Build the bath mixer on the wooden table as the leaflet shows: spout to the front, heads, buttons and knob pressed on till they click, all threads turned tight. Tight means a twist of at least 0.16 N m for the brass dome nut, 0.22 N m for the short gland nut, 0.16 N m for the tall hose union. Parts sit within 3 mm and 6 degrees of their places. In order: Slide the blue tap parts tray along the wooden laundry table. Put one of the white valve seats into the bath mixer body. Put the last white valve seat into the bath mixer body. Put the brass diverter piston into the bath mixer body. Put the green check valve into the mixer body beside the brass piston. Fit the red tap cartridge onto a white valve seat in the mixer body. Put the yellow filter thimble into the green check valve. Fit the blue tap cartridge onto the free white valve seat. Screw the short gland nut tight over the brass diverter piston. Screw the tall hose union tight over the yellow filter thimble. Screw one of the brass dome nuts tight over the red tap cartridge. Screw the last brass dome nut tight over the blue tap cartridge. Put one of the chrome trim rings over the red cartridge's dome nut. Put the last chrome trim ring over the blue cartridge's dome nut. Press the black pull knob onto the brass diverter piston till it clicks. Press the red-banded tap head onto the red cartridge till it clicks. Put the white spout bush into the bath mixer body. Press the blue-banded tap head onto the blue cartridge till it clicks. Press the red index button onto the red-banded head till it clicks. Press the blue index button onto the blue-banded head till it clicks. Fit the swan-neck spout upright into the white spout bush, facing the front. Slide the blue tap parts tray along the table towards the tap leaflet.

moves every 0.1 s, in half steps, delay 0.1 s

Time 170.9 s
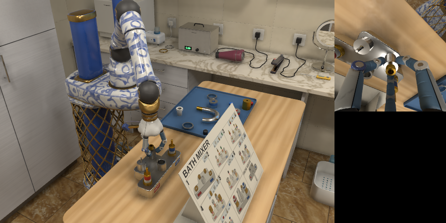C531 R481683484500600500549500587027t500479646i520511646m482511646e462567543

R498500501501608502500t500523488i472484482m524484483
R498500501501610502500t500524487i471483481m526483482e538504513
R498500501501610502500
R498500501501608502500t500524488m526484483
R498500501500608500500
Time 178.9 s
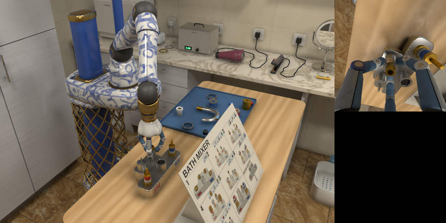C531 R481683484500600500577500436027t500479645i519511645m482510645e477569547

R500498503501608502500
R500498503501608502500
R500498503500610500500
R500498503500610500500e536518512
R500498503501608502500
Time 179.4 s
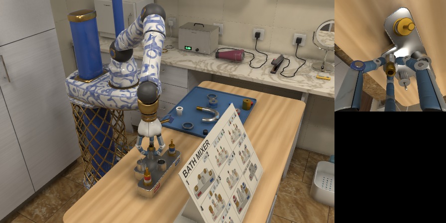C531 R481683485500600500487500401027t500479645i520511645m482511645e485572550

R500498503501608502500
R501498502500608500500
R501498502500606500500
R501498502501586502500
R501498502501566502500
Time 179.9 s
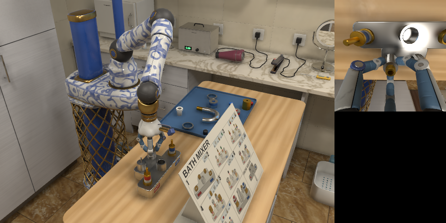C531 R481683485500600500410500455027t500479645i520511645m482511645e493578553

R501498502500554500500e519514508
R501498502500552500500
R501498502500552500500
R500498500500552500500
R500498500500552500500t500519490i472489484m523483484
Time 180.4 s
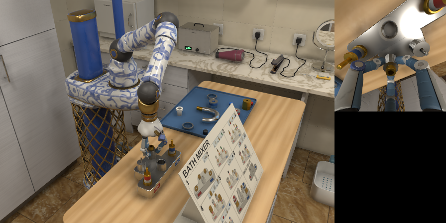C531 R481683485500600500400500505027t500479645i521510645m483512645e498581554

R500496500501552502500
R500496500501554502500i470491484m521481484
R500498500500552500500
R500498500500540500500i469493483m520479484
R500500500500496500500
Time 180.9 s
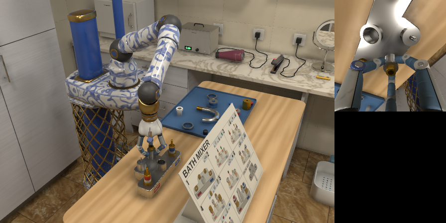C531 R481683485500600500413500549027t500479645i522508645m485514645e501584555

Ri468494483m519477484
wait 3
Rt500517492i473492486m518480486
Rt500507497i488497496m508492496
Rt500499500i500500501m500500501
Rt500499500i501501500m499500500
Rt500499500m499500500
Rt500498500i500502499m498500499
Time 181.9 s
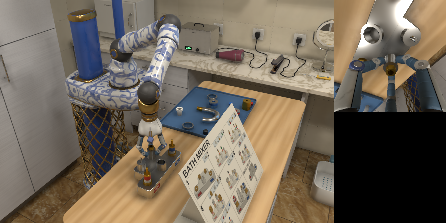C531 R481683485500600500410500544031t500477646i523510646m482514646e500584555

Rt500496500i502503500m495502500
Rt500491500i507506500m491503500
Rt500492501m491503501
Rt500494501i504503501m494501501
R500498500m497500501
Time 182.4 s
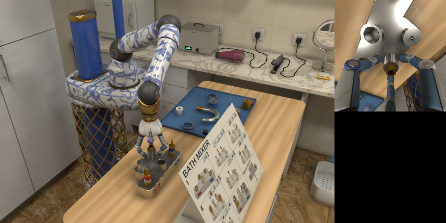C531 R481684485500600500411500545048t500468646i529516646m473517646e500584555

R500484500m498500500
R500468500m499500500
R503444503500498500500
R509424508500494500500i500501500
R529424523500482500500
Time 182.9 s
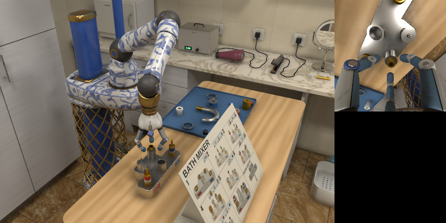C531 R482675485500600500410500544051t500467647i530516647m471517646e499580557

R553440540500470500500e507464556
R570466554501464502500e515474560
R576490559503462500500e516480559
R577506561502462499500
R577512561500462500500
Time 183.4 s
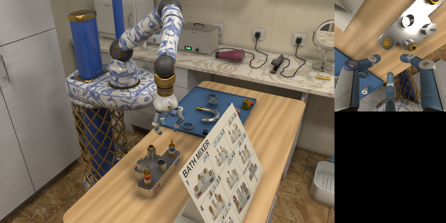C531 R498664497500600500401500516051t500467647i530517647m471517646e501571571

R577514561501462502500
R579516560502462499500
R579516560502462499500
R576516559500462500500
R577516561500462500500
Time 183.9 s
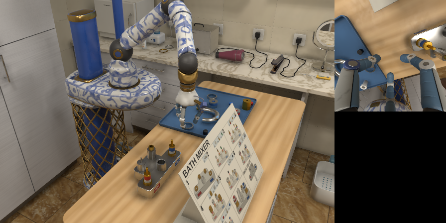C531 R519668514500600500402500481051t500467647i530517647m471517646e504569584

R579514560502462499500e515508537
R576514559502462499500
R577516561500462500500
R578516558500462500500
R577516561502462499500
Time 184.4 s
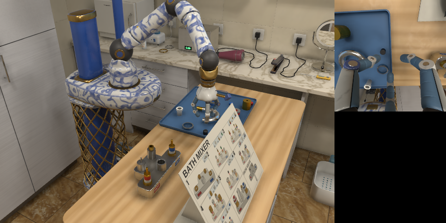C531 R540673530499600500415499447051t500467647i530517647m471517646e508571594

R577516561502462499500
R576514559500462497500
R576516559500462497500
R575518558502462499500
R568522553500466500500e522534518
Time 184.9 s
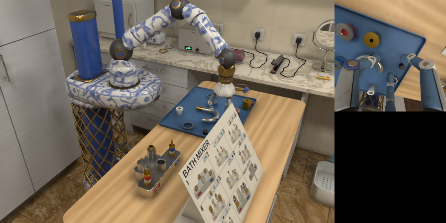C531 R561677546500600500439500421051t500467647i530517647m471517646e512576600

R559524545499472498500e521534516
R541522531500482497500
R521518516
R507512505
hold
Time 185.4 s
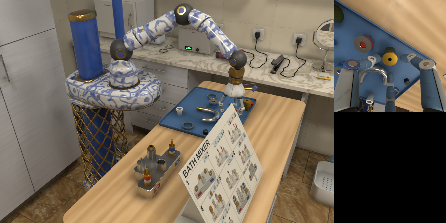C531 R572683555500600500454500411051t500467647i530517647m471517646e517584603

R500500500
hold
hold
R500514500
R500528500
R502532499
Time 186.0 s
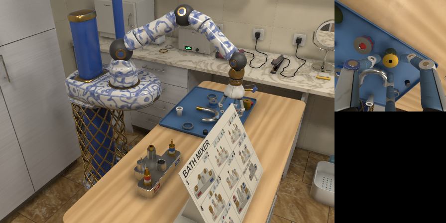C531 R572685555500600500454500411051t500467647i530517647m471517646e517585602

R500526500
R500522500
R500514500
R500506500
hold
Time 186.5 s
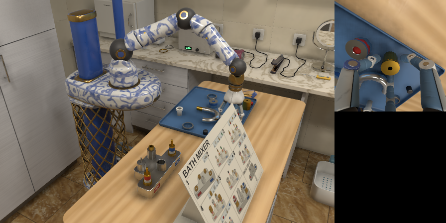C531 R573691555500600500454500411051t500467647i530517647m471517646e519588602

R500500500
hold
Rt500503500i497498500m502499500
Rt500508500i492495500m507496500
Rt500504500i497498500m502498500
Rt500507498i491495497m509494497
Rt500515494i481489491m519489491
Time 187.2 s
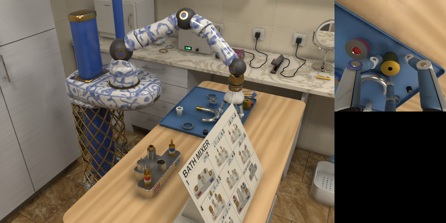C531 R573691555500600500454500411041t500472647i525514647m475515647e519588602

Rt500523490i472484484m528484485
R500496500t500523490i472484484m528484485
R497484497
R491468492500498500500i473485484m527484484
R476460473500490500500
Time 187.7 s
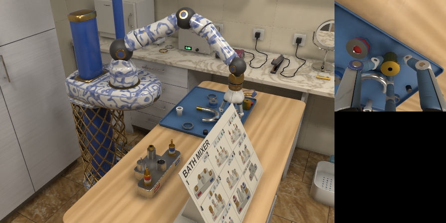C531 R572689554500600500454500411035t500474646i522513646m478513646e519588602

R457460453500480500500
R445466439500472500500
R439472431500466500500
R438476429501464502500e480474459
R438480429501462502500
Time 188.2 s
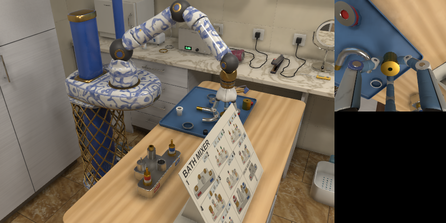C531 R559680540501600500475500403035t500475646i522513646m478513646e513578594

R437482428500462500500
R437482428500464500500
R437482428498462501500
R438482429498462501500
R438482429500462500500
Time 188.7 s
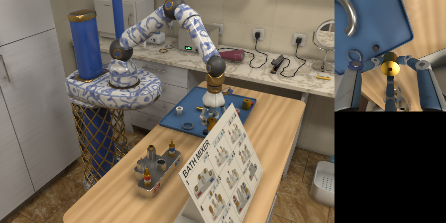C531 R542676521500600500510500401035t500475646i522513646m478513646e506572582

R438482429500464500500
R437482428500464500500
R437480428500462500500
R435480429500462500500
R438482429500464500500e472504456
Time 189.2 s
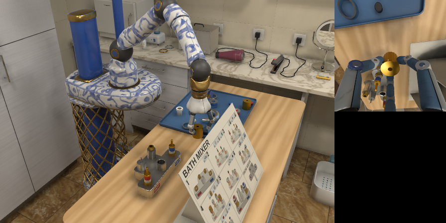C531 R525671501500600500544500410035t500475646i522513646m478513646e497569568

R438484429500464500500e473508457
R438482429498462501500
R438482429497462500500i474484485m526483484
R438482429499464498500
R437482428500464500500
